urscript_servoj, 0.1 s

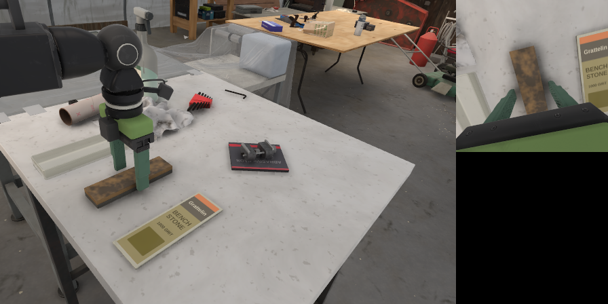R joints 53 100 0 -90 -8, 424 -495 27, 0 0 -100, -71 -71 0, 74. Torso joints 714. Camera -84 -641 433, 83 -8 -55, -3 -99 10
servoj([0.9246, 0.100, 0.0029, -1.5691, -0.1379])
rq_move(83)
set_torso([0.714])

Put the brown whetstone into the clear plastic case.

rq_move(174)
